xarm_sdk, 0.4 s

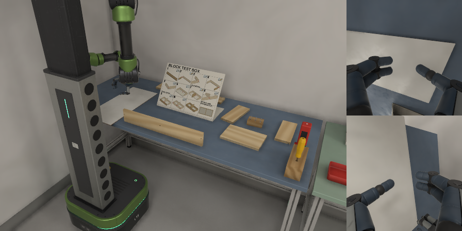R 274 52 111, -27 58 -77, 7 81 58, 40, tips 0 -28 131, 12 29 134, -12 30 133. L 469 113 67, -28 2 -96, 96 -2 -28, 44, tips 0 31 129, 12 -30 131, -12 -30 131. Base. Camera -997 -1123 905, 75 44 -50, 50 -86 -1
right.set_servo_cartesian([274.1, 51.8, 111.4, 142.9, -15.1, -173.6])
right.set_gripper_position(272)
right.move_thumb(0.0, -27.9, 131.0)
right.move_index(11.5, 29.4, 134.1)
right.move_middle(-11.5, 29.6, 133.0)
left.set_servo_cartesian([468.8, 112.9, 67.1, -164.0, -0.8, 88.7])
left.set_gripper_position(294)
left.move_thumb(0.0, 31.0, 129.3)
left.move_index(11.5, -29.7, 131.0)
left.move_middle(-11.5, -29.7, 130.9)
base.move(0.0, 0.0, 0.0)

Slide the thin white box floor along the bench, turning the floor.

right.set_servo_cartesian([218.4, 61.7, 95.2, 149.9, -14.7, -201.5])
right.set_gripper_position(297)
right.move_thumb(0.0, -31.1, 129.3)
right.move_index(11.5, 30.3, 130.8)
right.move_middle(-11.5, 30.1, 130.5)
left.set_servo_cartesian([544.9, 82.8, 55.3, -160.3, 0.1, 88.8])
left.set_gripper_position(296)
left.move_thumb(0.0, 31.1, 129.7)
left.move_index(11.5, -30.0, 130.9)
left.move_middle(-11.5, -29.9, 130.8)
